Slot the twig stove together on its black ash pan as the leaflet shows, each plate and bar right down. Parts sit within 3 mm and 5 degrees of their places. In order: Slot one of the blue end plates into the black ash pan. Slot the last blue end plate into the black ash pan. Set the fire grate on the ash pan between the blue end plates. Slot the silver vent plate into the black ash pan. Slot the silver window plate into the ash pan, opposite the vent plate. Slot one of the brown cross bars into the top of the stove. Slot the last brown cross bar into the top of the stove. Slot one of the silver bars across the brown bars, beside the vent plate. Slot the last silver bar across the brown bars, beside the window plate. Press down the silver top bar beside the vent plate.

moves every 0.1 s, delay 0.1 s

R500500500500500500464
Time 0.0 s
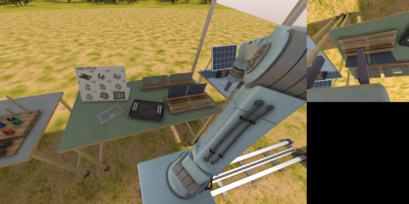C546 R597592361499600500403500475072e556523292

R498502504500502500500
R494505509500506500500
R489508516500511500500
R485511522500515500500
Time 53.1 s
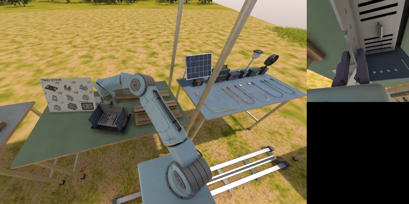C546 R415652381499600499484499401016e485574347

R500499499
R499499496
R499500496
hold
R500500500
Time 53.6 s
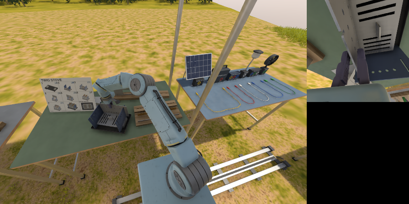C546 R415652380499600499484499401016e485574347

hold
hold
R500493500
R500486500
R500478500
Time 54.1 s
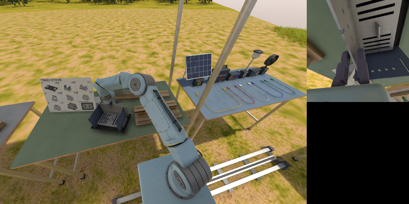C546 R415649380499600499484499401016e485572346

R500474500
R500478500
R500485500
R500493500
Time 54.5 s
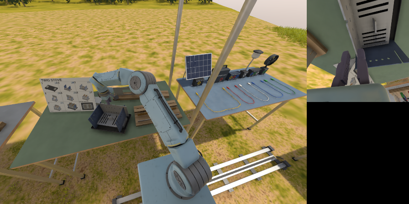C546 R415640380499600499484499401016e486568344

hold
hold
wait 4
R499501501
hold
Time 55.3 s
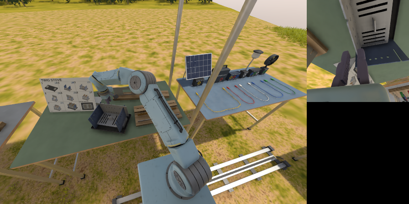C546 R415640380499600499484499401016e486568344

R500500500
hold
B500501500
B500507500
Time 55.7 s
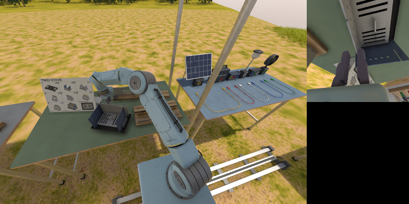C546 R414640380499600499484499401016e485568344

B500518500
B500531500
B500542500
B500551500
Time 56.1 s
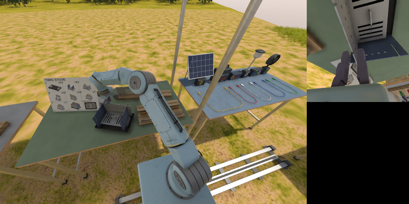C546 R414640380499600499484499401016e485568344

B500557500
B499560500
B499561499
B501559499
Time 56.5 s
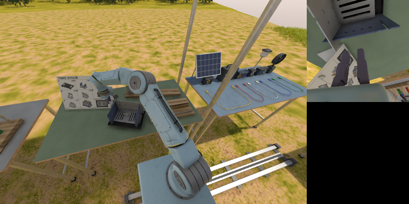C546 R415640380499600499484499401016e489568345

B501555500
B499547500
B499538500
B500527500
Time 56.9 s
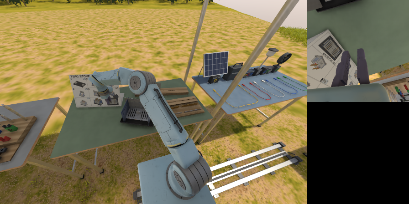C546 R414640380499600499484499401016e488568345

B500514500
hold
hold
hold
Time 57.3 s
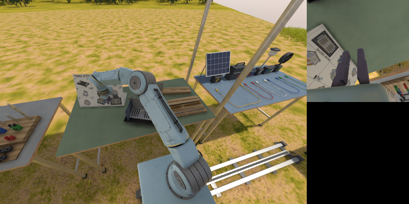C546 R414640380499600499484499401016e485568344

hold
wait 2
R505495505500500500540
R512490512501499500540
R522492523501498500540
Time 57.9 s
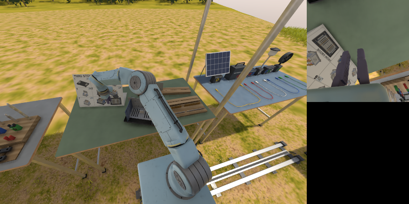C546 R416638381499600499484499401020e487567344

R530497531501497499540
R534502536502496499533
R535504537502496500500
R535506536502497500500
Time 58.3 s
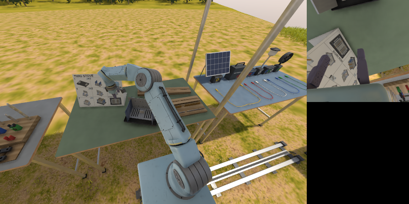C546 R429638395500600502489502401072e495568349

R535507537502497500500
R535507537502496500500
R535507536501496499500
R535507537502496499500e518514515
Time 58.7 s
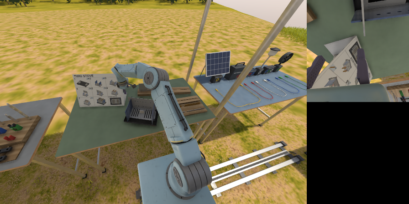C546 R444641411500600505494504400072e503571355

R535506537502497500500
R535507537502497500500
R535507536502496500500
R534507536502496500500
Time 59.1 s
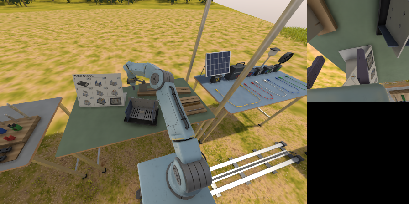C546 R457643425500600507499507400072e508577360

R534507535502497500500
R531509533502497499500
R528511530502497499500
R519513521
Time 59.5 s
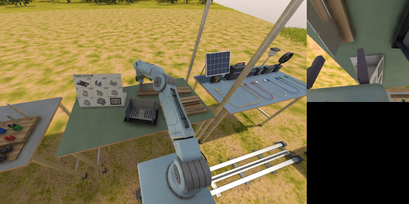C546 R472647440500600510504510401072e512586365

R510512511
R504508504
R501503501
hold
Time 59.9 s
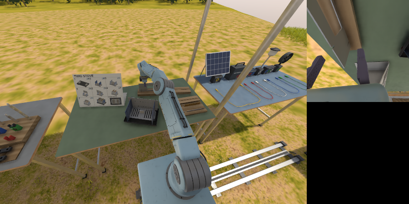C546 R477651446500599510506510401072e512594367

hold
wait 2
R501499500
hold
hold
